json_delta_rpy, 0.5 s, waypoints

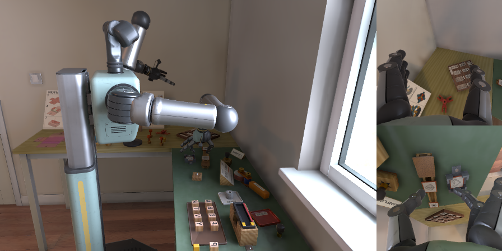R 468 63 79, 9 33 -94, -94 33 3, 58, tips 0 -38 145, 23 102 129, 0 37 147, -23 102 129. L 401 566 392, 87 28 -40, 20 -95 -23, 126, tips 0 76 145, 23 -74 147, 0 -74 147, -23 -74 147. Base. Camera 34 -1100 627, 28 91 -31, 96 -29 2

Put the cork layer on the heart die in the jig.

{"right": {"position": {"x": 23.7, "y": -32.2, "z": -2.0}, "rotation": {"roll": 0.0, "pitch": 0.1, "yaw": -3.5}, "thumb": {"thumb_x": 0.0, "thumb_y": -0.5, "thumb_z": 0.0}, "index": {"index_x": 0.0, "index_y": 0.1, "index_z": -0.1}, "middle": {"middle_x": 0.0, "middle_y": -0.4, "middle_z": 0.0}, "ring": {"ring_x": 0.0, "ring_y": 0.1, "ring_z": -0.1}}, "left": {"position": {"x": 0.0, "y": 0.1, "z": -0.1}}, "base": {"forward": 0.0, "left": -0.6, "turn_left": 0.0}}
